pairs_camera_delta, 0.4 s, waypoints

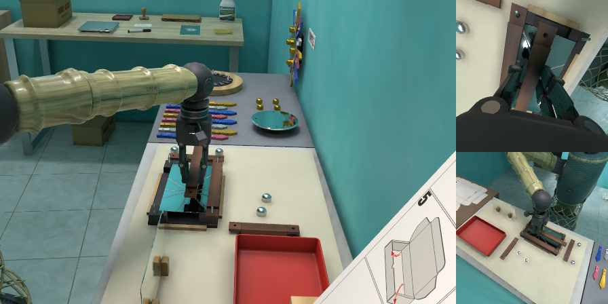R -84 50 1200, -4 89 45, -100 -5 1, 28. Base. Camera 694, 3 -89 -45

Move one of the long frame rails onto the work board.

position x=+101 y=+14 z=+29 rotation rx=+0.0 ry=+0.3 rz=-0.7 grip=-5 | base forward=+0 left=+0 turn_left=+0.0
